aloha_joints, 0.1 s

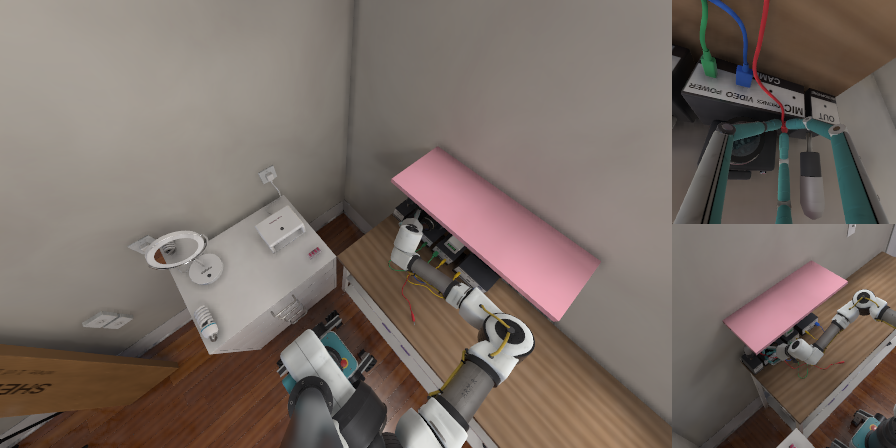R joints 98 7 -113 96 36 -61 32, 730 192 846, 70 23 -68, 1 95 33, 12, tips 0 -11 200, 9 5 199, -13 8 200. Torso joints 255. Base. Camera 129 46 1759, 30 36 -89, 76 -65 0
[1.711, 0.120, -1.972, 1.667, 0.625, -1.064, 0.551, 0.07, 0.000, -0.011, 0.200, 0.009, 0.005, 0.199, -0.013, 0.008, 0.200, 0.255, 0.000, 0.000, 0.000]

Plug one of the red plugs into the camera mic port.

[1.709, 0.117, -1.973, 1.657, 0.626, -1.058, 0.547, 0.07, 0.000, -0.011, 0.200, 0.009, 0.005, 0.200, -0.013, 0.007, 0.200, 0.255, 0.000, 0.000, 0.000]
